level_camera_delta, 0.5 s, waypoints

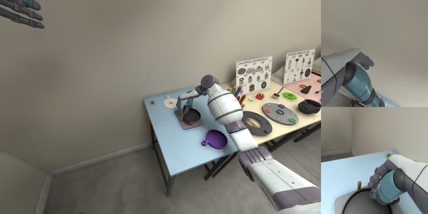R 156 594 568, -10 95 -29, -89 4 45, 1, tips 21 46 153, 36 66 154, 9 69 154. L -384 46 457, 73 46 50, 66 -32 -68, 119, tips 21 14 152, 30 -130 154, 6 -130 154. Base. Camera 1515, 0 70 72, 100 0 0

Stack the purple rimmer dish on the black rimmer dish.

R540430470500500500538t500481501i498522500m500520501 L500500500 B500500500
